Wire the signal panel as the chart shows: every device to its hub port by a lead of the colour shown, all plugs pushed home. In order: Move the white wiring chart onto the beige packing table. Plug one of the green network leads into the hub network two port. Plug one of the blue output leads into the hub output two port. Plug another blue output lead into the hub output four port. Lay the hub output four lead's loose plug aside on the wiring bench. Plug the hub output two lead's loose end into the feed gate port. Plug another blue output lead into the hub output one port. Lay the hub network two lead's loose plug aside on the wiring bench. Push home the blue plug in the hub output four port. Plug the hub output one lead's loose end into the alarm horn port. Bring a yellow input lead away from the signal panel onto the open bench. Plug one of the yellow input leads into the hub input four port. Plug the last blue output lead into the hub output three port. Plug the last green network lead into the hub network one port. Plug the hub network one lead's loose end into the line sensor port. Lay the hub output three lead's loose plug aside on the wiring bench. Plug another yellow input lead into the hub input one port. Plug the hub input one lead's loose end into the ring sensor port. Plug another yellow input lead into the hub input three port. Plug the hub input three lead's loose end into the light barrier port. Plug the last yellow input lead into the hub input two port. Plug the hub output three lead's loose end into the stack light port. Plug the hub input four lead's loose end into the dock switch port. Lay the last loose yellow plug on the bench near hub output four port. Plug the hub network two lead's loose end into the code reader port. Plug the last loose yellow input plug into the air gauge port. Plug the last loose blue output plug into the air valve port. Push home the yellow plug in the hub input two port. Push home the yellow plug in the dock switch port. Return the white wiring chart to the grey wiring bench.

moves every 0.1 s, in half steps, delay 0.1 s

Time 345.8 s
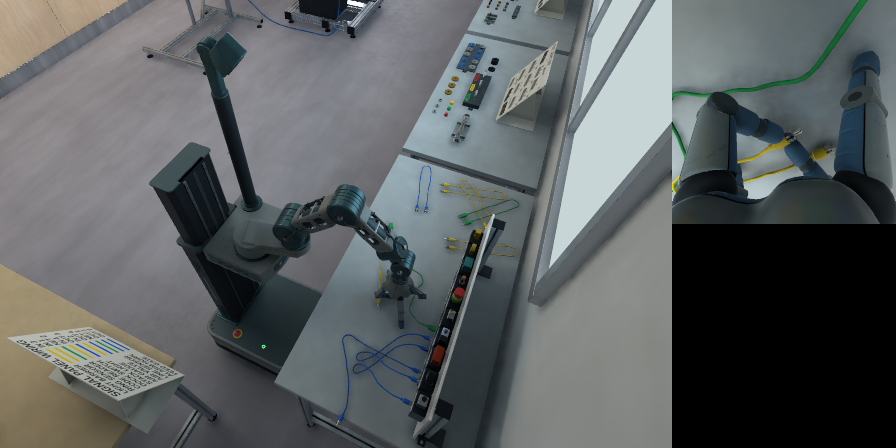C554 R549845416501600500401501488009t500487627i611500649m500514627r389500649e503728433

hold
hold
hold
hold
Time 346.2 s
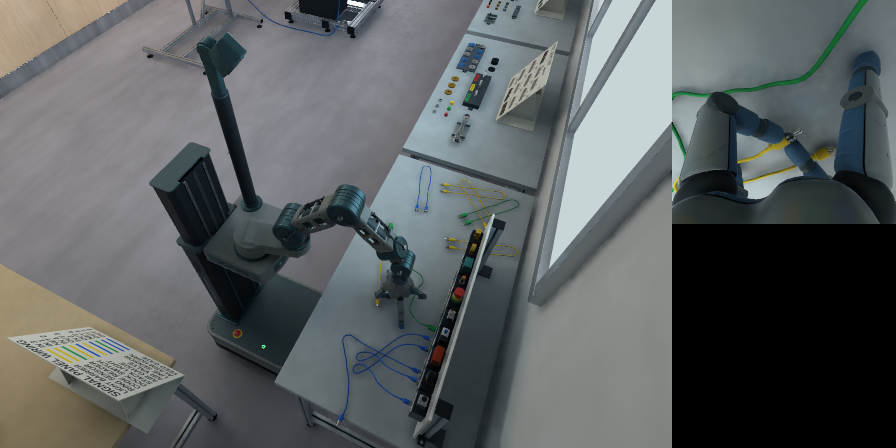C554 R549845416501600500401501488009t500487627i612500649m500514627r388500648e503728433

hold
hold
hold
hold
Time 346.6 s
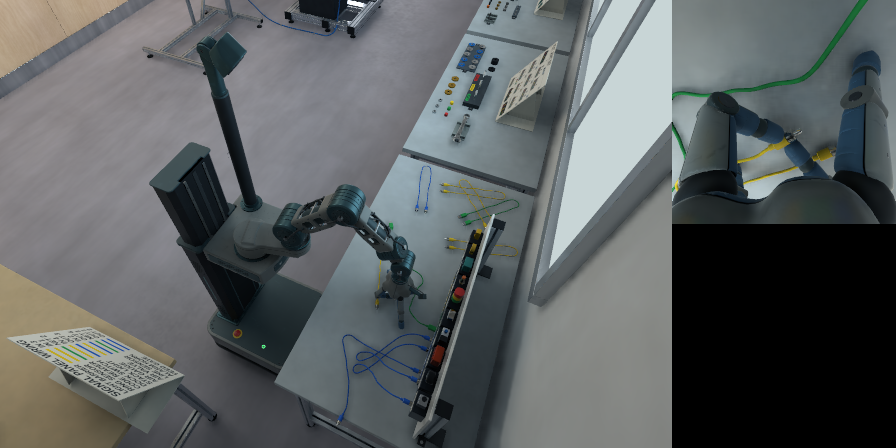C554 R549845416501600500401501488009t500487627i612500648m500514627r388500648e503728433

hold
hold
hold
hold
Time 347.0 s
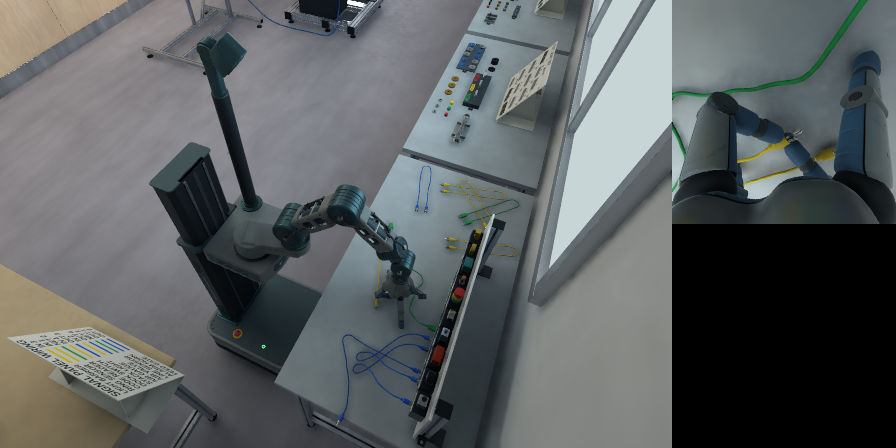C554 R549845416501600500401501488009t500487627i612500648m500514627r388500648e503728433

hold
hold
hold
hold
